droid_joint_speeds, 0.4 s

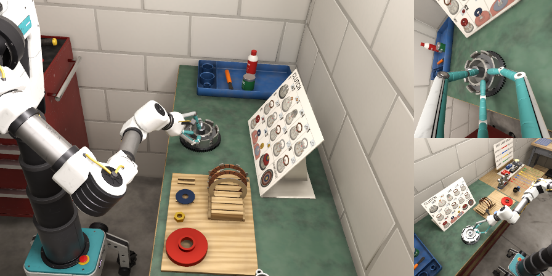R joints 54 26 -100 109 8 -46 -118, 524 180 71, 48 58 -66, -42 -50 -75, 25, tips 0 -19 199, 17 10 200, -16 10 200. Torso joints 499. Base. Camera 531 -932 977, 2 77 -64, 100 2 7

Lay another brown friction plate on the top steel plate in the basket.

[0.33, 0.09, -0.18, 0.29, 0.22, -0.36, -0.25, 0.85, 0.000, 0.000, 0.000, 0.000, 0.000, 0.000, 0.000, 0.000, 0.000, 0.000, 0.000, 0.000, 0.000]
